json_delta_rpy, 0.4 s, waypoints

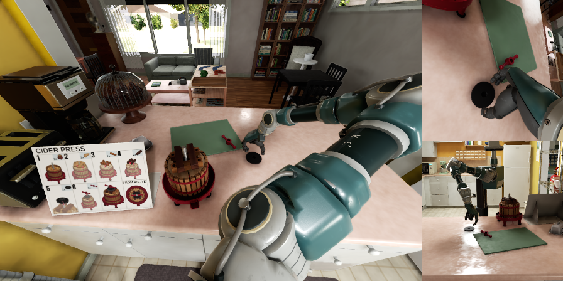R 145 -625 74, -30 -8 -95, 95 -12 -29, 68, tips 15 5 124, 23 88 125, 6 88 125, -10 40 66, -21 39 60. Base. Head -61 41. Camera 90 -80 592, 37 -65 -66, -87 -49 0

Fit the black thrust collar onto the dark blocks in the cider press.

{"arm": {"position": {"x": 4.7, "y": -2.7, "z": -3.0}, "rotation": {"roll": 4.3, "pitch": -2.9, "yaw": 17.9}, "thumb": {"thumb_x": 0.2, "thumb_y": 0.0, "thumb_z": -0.3}, "index": {"index_x": 0.0, "index_y": -0.5, "index_z": 0.1}, "middle": {"middle_x": 0.0, "middle_y": 0.2, "middle_z": 0.0}, "ring": {"ring_x": 0.0, "ring_y": 0.1, "ring_z": 0.0}, "little": {"little_x": 0.3, "little_y": -0.1, "little_z": 0.0}}, "base": {"forward": 0.8, "left": 0.4, "turn_left": 0.0}}
